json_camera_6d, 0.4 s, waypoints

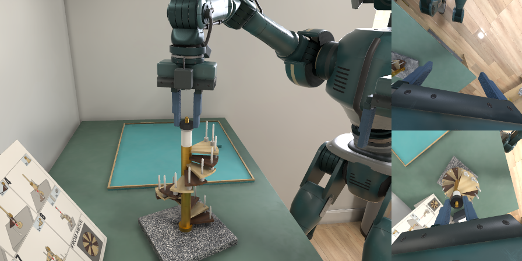R -18 -21 614, -2 93 37, 98 9 -15, 29. L 348 37 501, -2 93 37, 63 30 -72, 110. Base. Camera 504, 2 -93 -37
{"right": {"position": [-0.018, -0.021, 0.614], "rotation": [0.176, -0.364, 0.915, 0.984, 0.087, -0.155], "gripper": 0.029}, "left": {"position": [0.348, 0.037, 0.501], "rotation": [0.780, -0.215, 0.587, 0.625, 0.300, -0.721], "gripper": 0.110}, "base": [0.000, 0.000, 0.000]}

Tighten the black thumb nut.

{"right": {"position": [-0.018, -0.022, 0.613], "rotation": [0.060, -0.363, 0.930, 0.998, 0.041, -0.048], "gripper": 0.043}, "left": {"position": [0.348, 0.036, 0.501], "rotation": [0.780, -0.215, 0.587, 0.625, 0.300, -0.721], "gripper": 0.110}, "base": [0.000, 0.000, 0.000]}
